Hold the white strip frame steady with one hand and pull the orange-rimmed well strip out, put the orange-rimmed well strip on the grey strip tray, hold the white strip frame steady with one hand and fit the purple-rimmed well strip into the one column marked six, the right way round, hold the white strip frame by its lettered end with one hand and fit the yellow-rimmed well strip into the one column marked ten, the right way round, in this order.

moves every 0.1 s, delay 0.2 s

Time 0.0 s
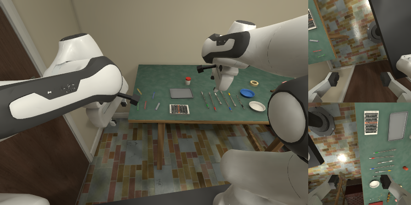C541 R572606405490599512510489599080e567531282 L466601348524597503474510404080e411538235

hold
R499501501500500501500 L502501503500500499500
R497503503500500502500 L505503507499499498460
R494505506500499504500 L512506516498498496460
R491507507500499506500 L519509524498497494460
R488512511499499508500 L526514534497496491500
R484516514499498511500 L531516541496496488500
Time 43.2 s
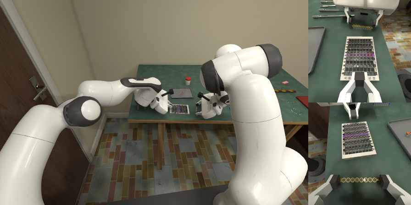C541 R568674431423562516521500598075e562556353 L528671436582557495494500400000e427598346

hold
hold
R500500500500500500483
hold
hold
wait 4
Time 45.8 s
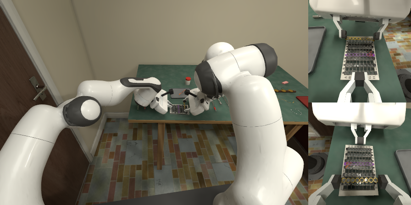C541 R547669434422562509506493600070e556555349 L527671436582557495494500400000e427598346

R500501500 L499500500
hold
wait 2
R500502499 L500504500
R499505499 L500508500
L500509500
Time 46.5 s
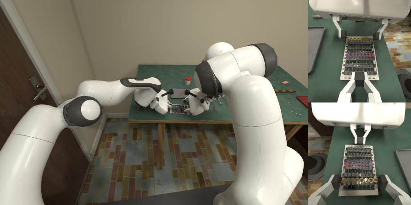C541 R548669434422562509506493600070e556555349 L527671436582557495494500400000e427598346

L500506500
L500505500
L501504500
L500504500
hold
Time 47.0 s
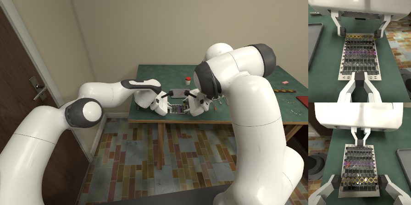C541 R547670434422562509506493600070e556555349 L527674436582557495494500400000e428600346

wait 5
R500502501
R500504501
hold
hold
hold
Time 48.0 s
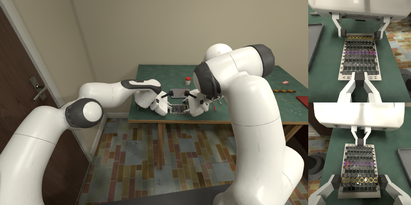C541 R547671434422562509506493600070e556556350 L527674436582557495494500400000e428600346

R500501501
R500503501
R500504500
R501504500
R501504500
R501505501
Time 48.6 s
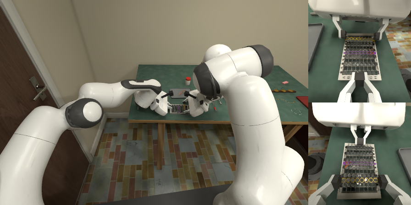C541 R547672434422562509506493600070e556557350 L527674436582557495494500400000e428600346

R501506500499500500500
R501507500
R501508500498500500500
R500508500497500500500 L500504499
R500509500496500499500
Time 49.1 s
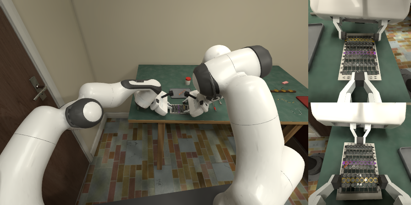C541 R547673435421561508506494600070e556558351 L527674436582557495494500400000e428601346

R500509500496500499500
R500509500
hold
hold
R501504500
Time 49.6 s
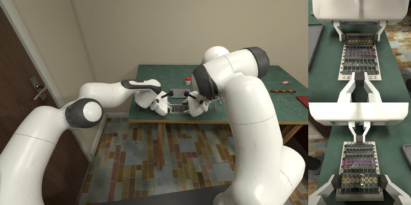C541 R547674435421561505506500600070e556559353 L527674436582557496494500400000e428600346

R501502500500500499510
R501502500500500500504
hold
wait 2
R500502499
hold
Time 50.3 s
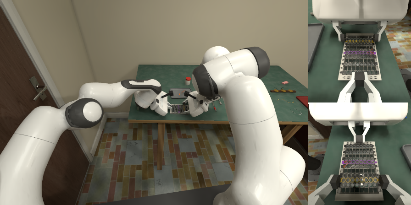C541 R547674435421561505506500600074e556559353 L528674436582557496495500400000e428600346

hold
R500495499 L499497499
R502487499500500499506 L498488499500501500540
R507475499e503487489 L493475500500501500540
R513468499500499500500 L486466502500500500540
R519466499 L480465502500500500540
